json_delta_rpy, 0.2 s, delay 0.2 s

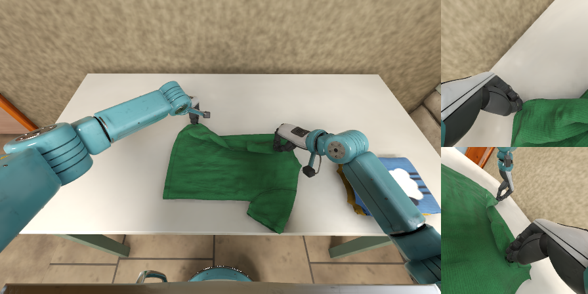R 517 -184 831, 21 15 -97, 79 55 26, 0, tips 11 39 125, 21 46 124, 1 50 126. L 646 97 816, 0 0 -100, -100 10 0, 0, tips 15 -44 124, 21 -52 125, 6 -48 125. Base. Head 0 54. Camera 137 0 1361, 58 0 -81, 0 -100 0

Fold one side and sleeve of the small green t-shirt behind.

{"left": {"position": {"x": -6.3, "y": 10.9, "z": 12.3}, "rotation": {"roll": 0.5, "pitch": 0.5, "yaw": -0.2}}}
